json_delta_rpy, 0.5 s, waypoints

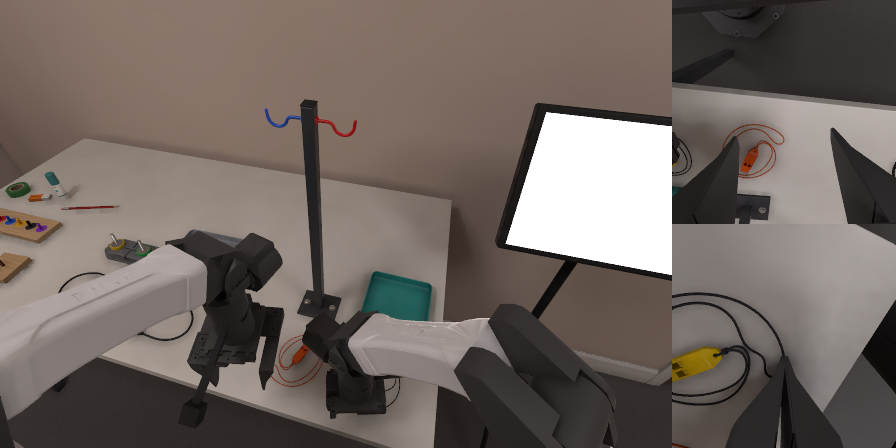R 298 -51 12, 0 -2 -100, -100 -10 0, 0. L 268 180 147, 3 1 -100, -1 100 1, 75. Head 5 42. Camera 37 7 713, 74 6 -68, 8 -100 0

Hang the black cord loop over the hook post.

{"right": {"position": {"x": -4.5, "y": -0.6, "z": 0.1}, "rotation": {"roll": 0.2, "pitch": 1.1, "yaw": 0.2}, "grip": 0.17}, "left": {"position": {"x": 0.4, "y": -0.4, "z": 0.2}, "rotation": {"roll": -0.7, "pitch": -0.1, "yaw": 0.0}}, "head": {"pan": -0.9, "tilt": 0.8}}
